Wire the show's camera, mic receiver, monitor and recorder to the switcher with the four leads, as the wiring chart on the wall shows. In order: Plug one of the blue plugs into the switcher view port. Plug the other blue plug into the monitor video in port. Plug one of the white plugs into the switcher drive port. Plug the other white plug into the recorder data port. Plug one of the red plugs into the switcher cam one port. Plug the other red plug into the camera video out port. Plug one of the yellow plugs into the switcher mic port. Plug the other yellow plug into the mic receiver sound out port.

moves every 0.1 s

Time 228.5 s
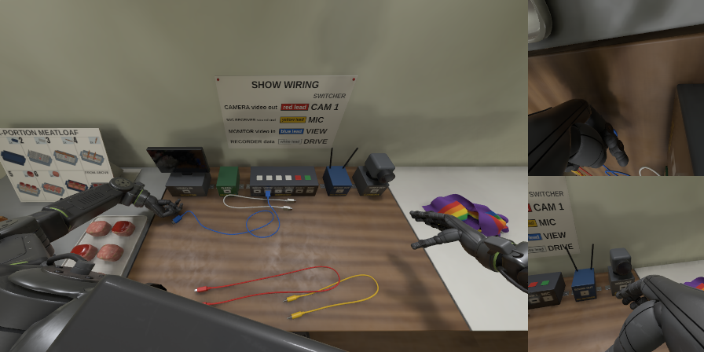C549 R599610293442576529549504587081t513490603i518589604m503590605r489590602l476588586e626543194 L419652338590519539491419559000t502441589i515474596m507458602r492466551l482470549e386583271

R524516487499498496500 L500469498t508539516i507466511m501482505
R538525480498496494500e497462527 L500460497504503502500t507539514i504476506m501482503l500499500
R547531475498494491500e497462535 L500461496510508504500i500486501r500500502
R549533474498493490500e499473536 L500466497517513507500t503511501i499494500m499495500
R548532475498493490500e501488529 L500469497522517509500t502503500m498499500l500499501
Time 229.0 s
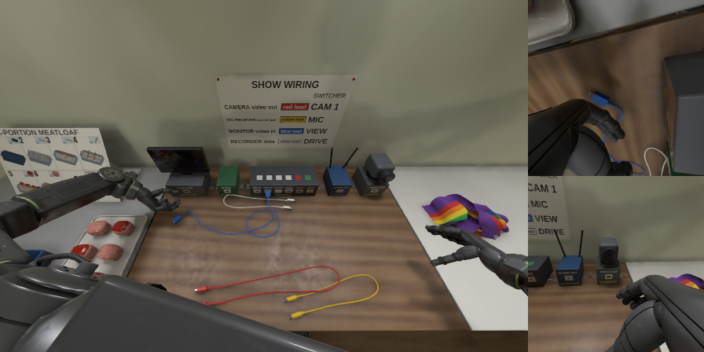C549 R614620285447581525544501590081t513490603i518589604m503590605r489590602l476588586e625530204 L419639337592519534500413549029t510482604i520442605m507439606r492466555l482468549e381572269

R543529477498495492500 L500470497526519510500m498501500
R537525479498496493500 L501470496528521511500
R526517484 L502471495530522512500t501499501
L505472495530523513500
L508474496531523513500m499501499
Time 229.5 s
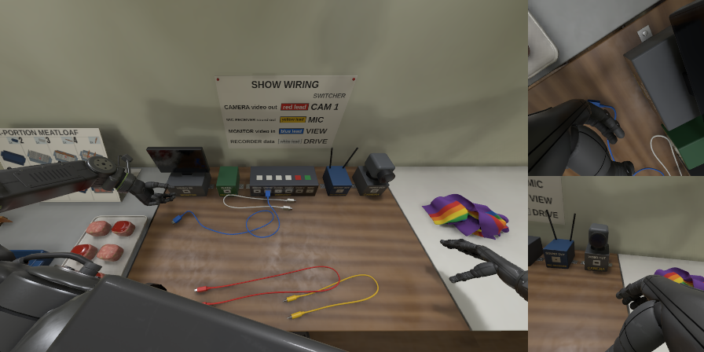C549 R626628279452585521539500592081t513490603i518589604m503590605r489590602l476588586e626531209 L420628336596525515524403510028t512481605i520441605m506440606r492466555l482467550e378554268

L512476496530523513500t501499500
L514478496530523513500m500501500
R500500499 L516480496531523513500
L518481496531523512500
L520482496531523512500
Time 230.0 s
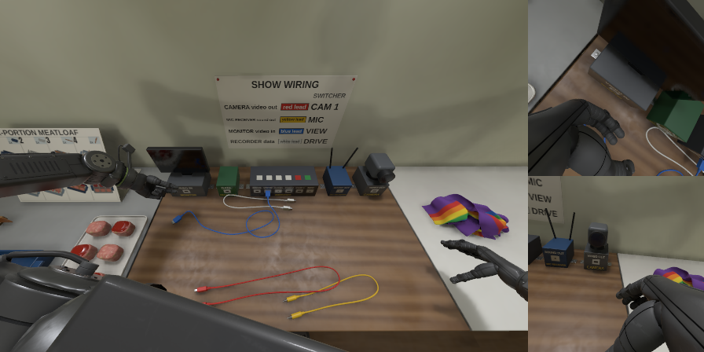C549 R626629279453586521540500592081t513490603i518589604m503590605r489590602l476588586e626531209 L426620334592539499536415461027t513480604i520441605m506441605r492466555l482467550e379540266

L521483496530523512500
L522485496530523513500
L523486496531523513500
L524486497531523512500
L525486496531522512500
